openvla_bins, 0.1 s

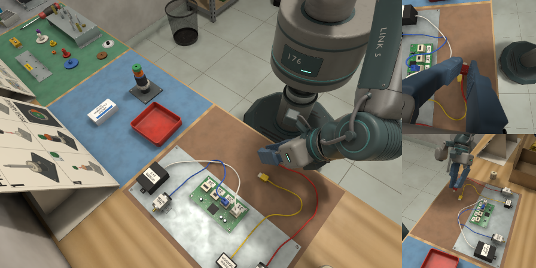R 167 43 627, -38 16 91, 84 -35 41, 14. Camera 650, -9 -53 -84

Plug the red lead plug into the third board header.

122 130 124 118 134 134 1
